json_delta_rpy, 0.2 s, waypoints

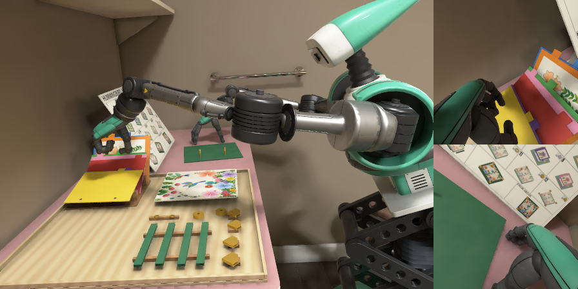R 669 -360 14, 1 0 -100, 97 26 1, 96, tips 15 -10 124, 21 103 125, 4 104 126, -12 104 122, -28 103 103. L 797 170 115, 6 -21 -98, -99 -16 -2, 16, tips 17 -25 107, 17 -69 108, 6 -43 74, -10 -40 66, -22 -39 60. Base. Camera 287 1041 385, 23 -94 -26, -97 -22 -7

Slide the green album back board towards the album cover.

{"right": {"position": {"x": -2.6, "y": 6.5, "z": -1.6}, "rotation": {"roll": 0.2, "pitch": 0.7, "yaw": 0.0}, "thumb": {"thumb_x": 0.0, "thumb_y": 0.5, "thumb_z": -0.3}, "index": {"index_x": -0.1, "index_y": 0.1, "index_z": 0.0}, "middle": {"middle_x": 0.0, "middle_y": -1.0, "middle_z": 0.0}, "ring": {"ring_x": -0.1, "ring_y": 0.5, "ring_z": -0.1}, "little": {"little_x": 0.0, "little_y": 0.2, "little_z": 0.3}}, "left": {"position": {"x": 0.6, "y": 0.2, "z": -0.2}, "thumb": {"thumb_x": 0.0, "thumb_y": 0.2, "thumb_z": 0.1}, "index": {"index_x": -0.1, "index_y": -0.2, "index_z": 0.3}, "middle": {"middle_x": 0.0, "middle_y": 0.0, "middle_z": 0.1}, "ring": {"ring_x": 0.0, "ring_y": 0.0, "ring_z": 0.1}, "little": {"little_x": 0.2, "little_y": 0.0, "little_z": 0.1}}}
